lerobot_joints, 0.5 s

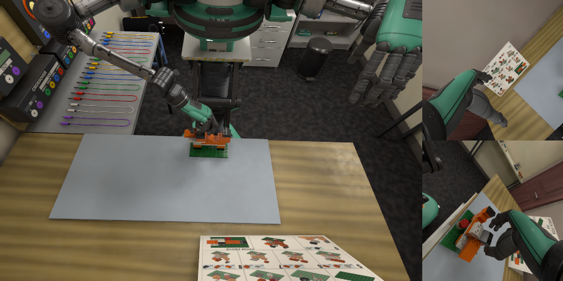R joints 82 55 -101 123 78 -37 -27, 370 -48 156, 24 2 -97, -2 100 1, 44, tips 13 17 124, 23 75 125, 5 76 125, -10 42 58, -22 41 53. L joints 80 61 -37 109 79 -99 25, 458 261 486, 0 0 -100, -97 25 0, 96, tips 15 12 123, 21 -106 124, 4 -106 125, -13 -107 122, -28 -104 102. Torso joints 345. Base. Camera 773 -18 739, -53 1 -85, -3 100 3
{"right_j1.pos": 81.7, "right_j2.pos": 55.4, "right_j3.pos": -101.0, "right_j4.pos": 123.3, "right_j5.pos": 77.6, "right_j6.pos": -37.5, "right_j7.pos": -27.3, "right_grip.pos": 46, "right_thumb_x.pos": 13.1, "right_thumb_y.pos": 16.7, "right_thumb_z.pos": 123.9, "right_index_x.pos": 23.4, "right_index_y.pos": 75.5, "right_index_z.pos": 125.2, "right_middle_x.pos": 5.2, "right_middle_y.pos": 75.5, "right_middle_z.pos": 125.4, "right_ring_x.pos": -9.9, "right_ring_y.pos": 41.8, "right_ring_z.pos": 58.3, "right_little_x.pos": -22.0, "right_little_y.pos": 40.9, "right_little_z.pos": 52.9, "left_j1.pos": 80.4, "left_j2.pos": 60.6, "left_j3.pos": -37.3, "left_j4.pos": 109.0, "left_j5.pos": 79.4, "left_j6.pos": -99.3, "left_j7.pos": 25.5, "left_grip.pos": 100, "left_thumb_x.pos": 15.1, "left_thumb_y.pos": 12.0, "left_thumb_z.pos": 123.1, "left_index_x.pos": 21.1, "left_index_y.pos": -105.7, "left_index_z.pos": 124.2, "left_middle_x.pos": 4.0, "left_middle_y.pos": -106.2, "left_middle_z.pos": 125.3, "left_ring_x.pos": -12.5, "left_ring_y.pos": -106.9, "left_ring_z.pos": 121.6, "left_little_x.pos": -28.1, "left_little_y.pos": -104.4, "left_little_z.pos": 102.2, "t1.pos": 344.8, "forward.pos": 0.0, "left.pos": 0.0, "turn_left.pos": 0.0}

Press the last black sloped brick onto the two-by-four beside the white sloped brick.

{"right_j1.pos": 87.7, "right_j2.pos": 59.7, "right_j3.pos": -96.0, "right_j4.pos": 129.6, "right_j5.pos": 74.5, "right_j6.pos": -45.8, "right_j7.pos": -3.5, "right_grip.pos": 53, "right_thumb_x.pos": 14.2, "right_thumb_y.pos": 13.4, "right_thumb_z.pos": 123.7, "right_index_x.pos": 23.4, "right_index_y.pos": 79.6, "right_index_z.pos": 125.1, "right_middle_x.pos": 6.0, "right_middle_y.pos": 79.1, "right_middle_z.pos": 125.6, "right_ring_x.pos": -9.9, "right_ring_y.pos": 41.0, "right_ring_z.pos": 63.7, "right_little_x.pos": -21.5, "right_little_y.pos": 39.7, "right_little_z.pos": 58.2, "left_j1.pos": 80.5, "left_j2.pos": 60.6, "left_j3.pos": -37.3, "left_j4.pos": 108.9, "left_j5.pos": 79.4, "left_j6.pos": -99.4, "left_j7.pos": 25.4, "left_grip.pos": 100, "left_thumb_x.pos": 15.1, "left_thumb_y.pos": 12.0, "left_thumb_z.pos": 123.1, "left_index_x.pos": 21.1, "left_index_y.pos": -105.7, "left_index_z.pos": 124.2, "left_middle_x.pos": 4.0, "left_middle_y.pos": -106.2, "left_middle_z.pos": 125.3, "left_ring_x.pos": -12.5, "left_ring_y.pos": -106.9, "left_ring_z.pos": 121.6, "left_little_x.pos": -28.1, "left_little_y.pos": -104.4, "left_little_z.pos": 102.2, "t1.pos": 344.3, "forward.pos": 0.0, "left.pos": 0.1, "turn_left.pos": 0.0}
